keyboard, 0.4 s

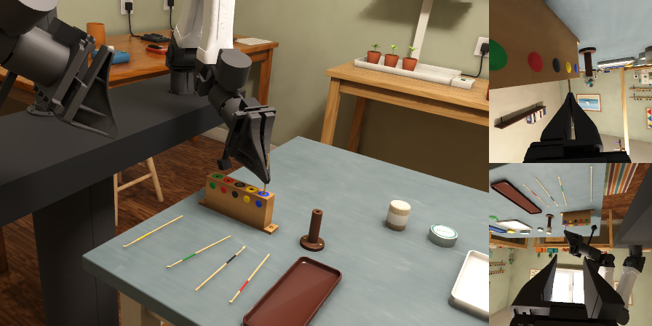R -169 218 565, 67 52 52, -60 -3 80, 45. L 66 353 724, 52 34 -78, 83 0 55, 2. Camera 453, 4 41 91, 100 -9 0

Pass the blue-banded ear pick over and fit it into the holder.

L> f3 w1 z40
